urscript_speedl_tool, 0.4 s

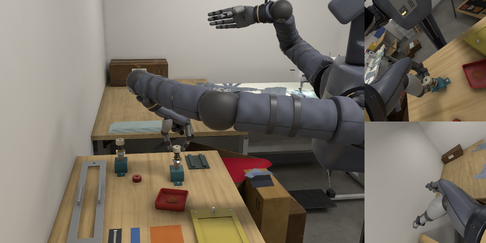R 118 84 1347, -96 17 -20, -20 4 98, 96, tips 15 -12 123, 21 106 124, 4 106 125, -13 107 122, -28 104 102. L -11 438 1022, 1 100 1, -99 1 -14, 20, tips 15 -28 124, 24 -63 125, 6 -63 125, -10 -43 56, -22 -42 51. Base. Camera 545, 0 33 94, 100 -1 0

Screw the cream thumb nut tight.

speedl(in_tool([0.000, 0.000, 0.000, 0.00, 0.00, 0.00]), a=5) # right
rq_move(0) # right
set_thumb([0.000, 0.000, 0.000]) # right
set_index([0.000, 0.000, 0.000]) # right
set_middle([0.000, 0.000, 0.000]) # right
set_ring([0.000, 0.000, 0.000]) # right
set_little([0.000, 0.000, 0.000]) # right
speedl(in_tool([-0.001, -0.001, 0.000, -0.01, 0.01, -1.72]), a=5) # left
rq_move(182) # left
set_thumb([-0.001, 0.008, 0.000]) # left
set_index([0.001, -0.009, 0.000]) # left
set_middle([0.000, -0.007, 0.000]) # left
set_ring([0.000, 0.000, 0.000]) # left
set_little([0.000, 0.000, 0.000]) # left
set_base([0.000, 0.000, 0.000])
